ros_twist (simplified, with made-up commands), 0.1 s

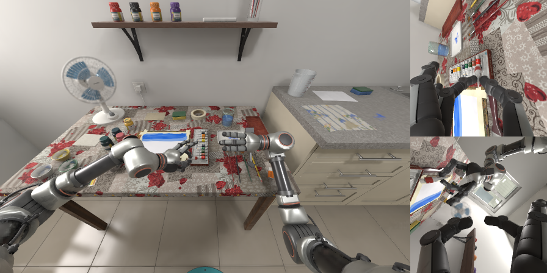R 509 -55 201, 0 100 0, -68 0 73, 19, tips 0 -19 129, 23 98 133, 0 17 131, -23 98 133. L 527 74 79, 56 -57 -60, -66 14 -74, 2, tips 0 11 144, 23 -79 145, 0 -9 146, -23 -79 145. Base. Head 0 42. Camera 134 0 570, 74 0 -67, 0 -100 0

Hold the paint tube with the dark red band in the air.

right_twist: {linear: {x: -0.001, y: 0.004, z: 0.009}, angular: {x: 0.00, y: 1.35, z: 0.00}}
right_gripper: {position: 0.018}
right_thumb: {thumb_x: 0.000, thumb_y: 0.000, thumb_z: 0.000}
right_index: {index_x: 0.000, index_y: 0.000, index_z: 0.000}
right_middle: {middle_x: 0.000, middle_y: 0.000, middle_z: 0.000}
right_ring: {ring_x: 0.000, ring_y: 0.000, ring_z: 0.000}
left_twist: {linear: {x: -0.001, y: -0.011, z: 0.122}, angular: {x: -0.97, y: 0.83, z: -0.23}}
left_gripper: {position: 0.000}
left_thumb: {thumb_x: 0.000, thumb_y: 0.000, thumb_z: 0.000}
left_index: {index_x: 0.000, index_y: 0.000, index_z: 0.000}
left_middle: {middle_x: 0.000, middle_y: 0.000, middle_z: 0.000}
left_ring: {ring_x: 0.000, ring_y: 0.000, ring_z: 0.000}
cmd_vel: {linear: {x: 0.000, y: 0.000}, angular: {z: 0.00}}
head: {pan: 0.00, tilt: 0.00}
